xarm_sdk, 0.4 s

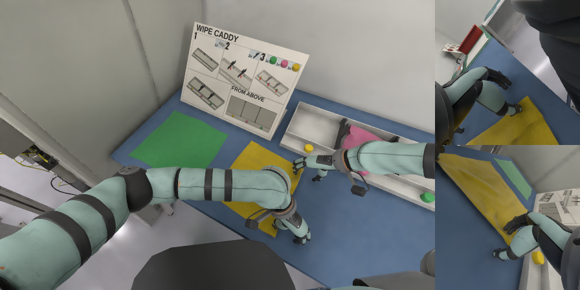R 354 -328 19, 0 0 -100, 59 81 0, 45, tips 13 10 105, 20 69 106, 5 68 105. L 194 -212 19, 0 0 -100, 59 81 0, 46, tips 13 -10 104, 20 -68 105, 5 -68 106. Base. Camera 113 -11 577, 57 -7 -82, -11 -99 1
right.set_servo_cartesian([354.2, -327.8, 18.9, 180.0, 0.1, 143.9])
right.set_gripper_position(479)
right.move_thumb(13.0, 10.4, 104.7)
right.move_index(19.7, 68.5, 105.8)
right.move_middle(5.4, 68.3, 105.5)
left.set_servo_cartesian([193.6, -212.0, 18.5, 179.8, -0.1, 144.1])
left.set_gripper_position(480)
left.move_thumb(12.7, -10.2, 104.4)
left.move_index(20.1, -68.2, 105.5)
left.move_middle(5.3, -68.5, 105.6)
base.move(0.0, 0.0, 0.0)

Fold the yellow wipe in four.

right.set_servo_cartesian([346.9, -338.3, 44.5, 180.1, 0.1, 143.9])
right.move_thumb(13.2, 10.1, 104.7)
right.move_index(19.5, 69.1, 105.9)
right.move_middle(5.3, 69.3, 104.7)
left.set_servo_cartesian([186.9, -222.6, 47.4, 180.0, 0.1, 144.2])
left.set_gripper_position(488)
left.move_thumb(13.2, -10.5, 104.8)
left.move_index(20.0, -68.5, 105.4)
left.move_middle(5.4, -69.0, 105.6)
